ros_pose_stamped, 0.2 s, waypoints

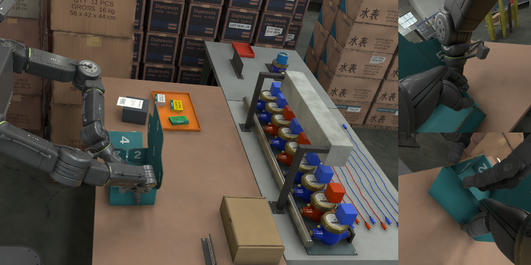R 587 -113 861, 12 -10 -99, -11 99 -12, 4, tips 13 42 101, 17 59 105, 3 59 104, -10 58 102, -24 75 92. L 507 -116 947, 2 -21 -98, -97 22 -6, 20, tips 13 -23 105, 17 -56 106, 3 -56 105, -11 -56 102, -23 -58 92. Base. Camera 424 -1370 2053, 21 81 -55, 97 -14 18
right_pose: {position: {x: 0.5868, y: -0.1133, z: 0.8610}, orientation: {x: -0.058, y: 0.995, z: -0.055, w: 0.055}}
right_gripper: {position: 0.0043}
right_thumb: {thumb_x: 0.0130, thumb_y: 0.0423, thumb_z: 0.1006}
right_index: {index_x: 0.0172, index_y: 0.0591, index_z: 0.1047}
right_middle: {middle_x: 0.0032, middle_y: 0.0592, middle_z: 0.1039}
right_ring: {ring_x: -0.0105, ring_y: 0.0581, ring_z: 0.1021}
right_little: {little_x: -0.0236, little_y: 0.0746, little_z: 0.0919}
left_pose: {position: {x: 0.5071, y: -0.1156, z: 0.9473}, orientation: {x: 0.619, y: -0.779, z: 0.088, w: 0.059}}
left_gripper: {position: 0.0204}
left_thumb: {thumb_x: 0.0126, thumb_y: -0.0229, thumb_z: 0.1045}
left_index: {index_x: 0.0173, index_y: -0.0559, index_z: 0.1056}
left_middle: {middle_x: 0.0031, middle_y: -0.0557, middle_z: 0.1051}
left_ring: {ring_x: -0.0107, ring_y: -0.0557, ring_z: 0.1021}
left_little: {little_x: -0.0234, little_y: -0.0575, little_z: 0.0918}
base: {forward: 0.0000, left: 0.0000, turn_left: 0.000}

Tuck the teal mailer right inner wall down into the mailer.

right_pose: {position: {x: 0.5873, y: -0.1132, z: 0.8589}, orientation: {x: -0.057, y: 0.996, z: -0.051, w: 0.054}}
right_gripper: {position: 0.0000}
right_thumb: {thumb_x: 0.0150, thumb_y: 0.0573, thumb_z: 0.0916}
right_index: {index_x: 0.0172, index_y: 0.0471, index_z: 0.1017}
right_middle: {middle_x: 0.0032, middle_y: 0.0553, middle_z: 0.1029}
right_ring: {ring_x: -0.0097, ring_y: 0.0537, ring_z: 0.1008}
right_little: {little_x: -0.0235, little_y: 0.0745, little_z: 0.0922}
left_pose: {position: {x: 0.5074, y: -0.1127, z: 0.9445}, orientation: {x: 0.621, y: -0.776, z: 0.092, w: 0.058}}
left_gripper: {position: 0.0219}
left_thumb: {thumb_x: 0.0125, thumb_y: -0.0220, thumb_z: 0.1045}
left_index: {index_x: 0.0173, index_y: -0.0558, index_z: 0.1055}
left_middle: {middle_x: 0.0032, middle_y: -0.0557, middle_z: 0.1047}
left_ring: {ring_x: -0.0107, ring_y: -0.0557, ring_z: 0.1020}
left_little: {little_x: -0.0233, little_y: -0.0576, little_z: 0.0918}
base: {forward: 0.0000, left: -0.0001, turn_left: 0.000}
